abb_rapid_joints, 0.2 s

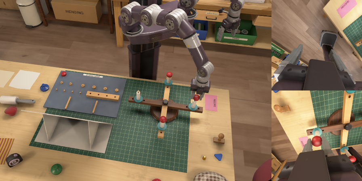R joints -20 68 -8 76 0 44 55, 545 -16 203, -1 0 -100, -58 -82 1, 35. L joints 35 2 31 121 0 27 -35, 285 346 313, 0 0 -100, 0 -100 0, 94. Torso joints 949. Base. Camera 1168 -665 1311, -57 25 -78, 42 91 -1
T_ROB_R: MoveAbsJ [-19.6,68.1,-8.3,76.4,0.2,44.2,54.7], vmax, fine, tool0;
T_ROB_R: g_MoveTo 35.1;
T_ROB_L: MoveAbsJ [34.9,1.9,30.7,120.7,0.0,26.7,-34.8], vmax, fine, tool0;
T_ROB_L: g_MoveTo 94.0;
Set_torso [949.3];
Set_base [0.0,0.0,0.0];

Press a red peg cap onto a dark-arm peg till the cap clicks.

T_ROB_R: MoveAbsJ [-20.6,68.1,-7.2,77.8,0.2,41.7,55.7], vmax, fine, tool0;
T_ROB_R: g_MoveTo 1.0;
Set_base [-0.1,0.0,0.0];
